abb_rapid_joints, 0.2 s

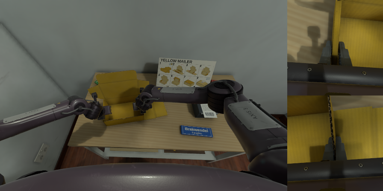R joints 69 10 -108 74 -47 -33 137, 524 16 18, 40 7 -91, 16 -99 0, 2. L joints 46 59 -80 106 -41 -44 124, 474 243 48, 44 4 -90, 17 -98 4, 13. Torso joints 798. Base. Head 0 54. Camera 121 0 720, 58 0 -81, 0 -100 0
T_ROB_R: MoveAbsJ [68.6,10.5,-107.7,74.2,-46.8,-33.2,137.4], vmax, fine, tool0;
T_ROB_R: g_MoveTo 2.4;
T_ROB_L: MoveAbsJ [46.3,58.8,-80.1,105.7,-41.5,-43.9,124.1], vmax, fine, tool0;
T_ROB_L: g_MoveTo 13.4;
Set_torso [798.3];
Set_base [0.0,0.0,0.0];
Set_head [0.1,54.4];

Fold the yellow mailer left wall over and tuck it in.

T_ROB_R: MoveAbsJ [67.8,10.2,-108.6,73.5,-45.6,-33.6,137.1], vmax, fine, tool0;
T_ROB_R: g_MoveTo 0.0;
T_ROB_L: MoveAbsJ [45.2,56.6,-81.6,101.7,-39.5,-44.6,121.9], vmax, fine, tool0;
T_ROB_L: g_MoveTo 8.6;
Set_torso [796.3];
